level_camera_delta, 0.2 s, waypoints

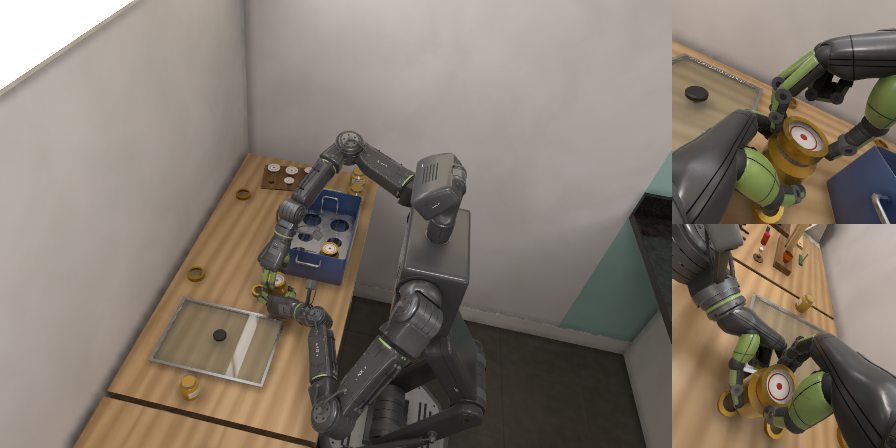R -77 1209 1044, 1 100 1, -48 1 -88, 51, tips 16 13 124, 24 79 125, 6 79 125, -10 43 56, -22 42 51. L -75 1264 1046, -14 44 89, 99 -1 16, 60, tips 15 -10 124, 23 -84 125, 6 -85 125, -10 -43 56, -22 -41 51. Base. Camera 1348, 6 68 73, 100 -9 0

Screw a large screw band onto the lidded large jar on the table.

R501501500500529500485t503532493i498484497m500482495r500500500l501499501 L500498499500500500485t504468494i499516498m500517497r500500500l501501501 B500500500
